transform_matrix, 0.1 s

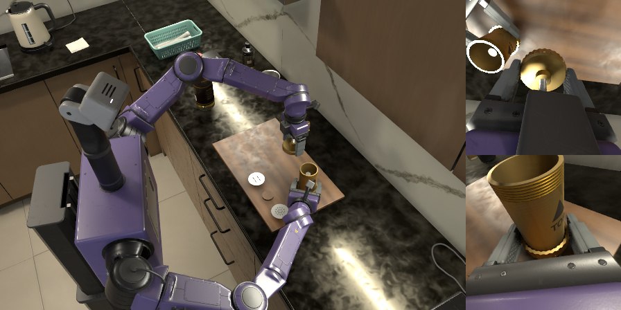R 630 114 34, 43 84 -34, 89 -46 0, 71. L 602 208 150, -1 0 -100, -25 97 0, 70. Base. Camera 288 -726 1193, 7 67 -74, 98 -18 -7
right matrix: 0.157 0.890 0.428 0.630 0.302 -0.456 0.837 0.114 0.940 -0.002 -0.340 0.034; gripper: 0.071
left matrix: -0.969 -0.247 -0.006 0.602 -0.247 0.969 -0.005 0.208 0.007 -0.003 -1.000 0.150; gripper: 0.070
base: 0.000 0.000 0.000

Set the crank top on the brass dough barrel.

right matrix: 0.154 0.891 0.428 0.631 0.305 -0.455 0.837 0.114 0.940 0.002 -0.342 0.034; gripper: 0.061
left matrix: -0.577 -0.817 0.002 0.617 -0.817 0.577 0.000 0.168 -0.001 -0.001 -1.000 0.158; gripper: 0.062
